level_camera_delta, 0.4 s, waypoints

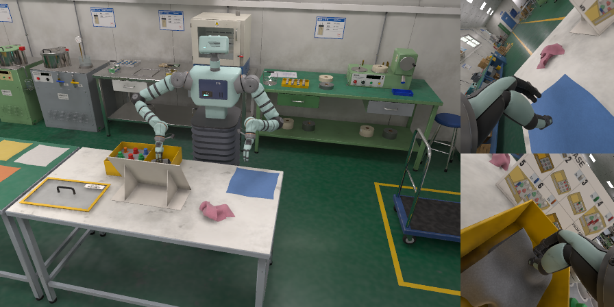R -436 1151 1903, 1 100 0, -17 0 -99, 0, tips 13 35 102, 18 47 105, 5 47 104. L 103 1070 1796, 0 100 0, 16 0 99, 40, tips 12 -13 104, 18 -66 105, 3 -66 105. Base. Camera 1232, 0 50 87, 100 -1 0

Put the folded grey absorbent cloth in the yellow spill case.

R496524478500500500500t504531481i498477488m499489494 L500500500500500500501t500500500i500500500m500500500 B500500500
